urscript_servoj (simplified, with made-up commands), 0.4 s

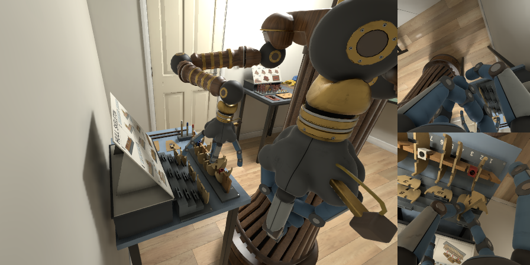R joints 26 83 -98 127 72 -93 38, 498 -7 176, 14 -7 -99, 45 90 0, 0, tips 0 -10 178, 116 0 176, 0 9 178, -116 0 177. L joints 73 93 -79 115 98 -99 -117, 581 412 356, -1 0 -100, 94 35 -1, 6, tips 0 18 170, -25 0 113, -1 -7 177, 15 0 151. Torso joints 381. Base. Camera 812 545 645, -36 -80 -49, -92 39 4
right: servoj([0.4623, 1.4518, -1.7110, 2.2234, 1.2586, -1.6276, 0.6633])
right: rq_move(255)
right: set_thumb([0.000, -0.010, 0.178])
right: set_index([0.116, 0.000, 0.176])
right: set_middle([0.000, 0.009, 0.178])
right: set_ring([-0.116, 0.000, 0.177])
left: servoj([1.2710, 1.6286, -1.3732, 2.0015, 1.7060, -1.7310, -2.0401])
left: rq_move(247)
left: set_thumb([0.000, 0.018, 0.170])
left: set_index([-0.025, 0.000, 0.113])
left: set_middle([-0.001, -0.007, 0.177])
left: set_ring([0.015, 0.000, 0.151])
set_torso([0.381])
set_base([0.000, 0.000, 0.0000])

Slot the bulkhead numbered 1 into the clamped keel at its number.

right: servoj([0.4140, 1.4632, -1.7426, 2.2552, 1.2362, -1.5722, 0.4562])
right: set_thumb([0.000, 0.004, 0.169])
right: set_index([0.116, 0.000, 0.177])
right: set_middle([0.000, -0.012, 0.164])
left: rq_move(246)
left: set_thumb([0.000, 0.019, 0.169])
left: set_index([-0.026, 0.000, 0.113])
left: set_middle([0.000, -0.008, 0.177])
left: set_ring([0.018, 0.000, 0.149])
